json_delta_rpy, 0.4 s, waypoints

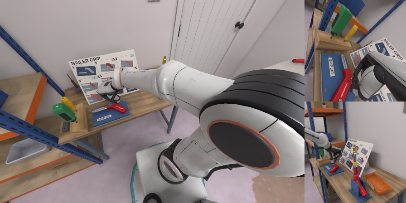R 491 255 85, 15 -3 -99, 64 77 8, 0, tips 25 53 155, 26 76 157, 9 62 94, -14 59 84, -31 58 76. Base. Camera 13 134 615, 59 -18 -78, -29 -96 0

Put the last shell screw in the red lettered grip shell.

{"arm": {"position": {"x": 0.2, "y": -3.6, "z": -13.8}, "rotation": {"roll": -0.7, "pitch": 0.1, "yaw": 0.3}, "thumb": {"thumb_x": 0.5, "thumb_y": 3.2, "thumb_z": -1.3}, "index": {"index_x": 1.0, "index_y": -2.9, "index_z": -1.2}, "middle": {"middle_x": -0.1, "middle_y": 0.1, "middle_z": 0.0}, "ring": {"ring_x": -0.2, "ring_y": 0.3, "ring_z": -0.2}, "little": {"little_x": 0.9, "little_y": -0.1, "little_z": 0.7}}, "base": {"forward": 0.0, "left": -0.1, "turn_left": 0.0}}
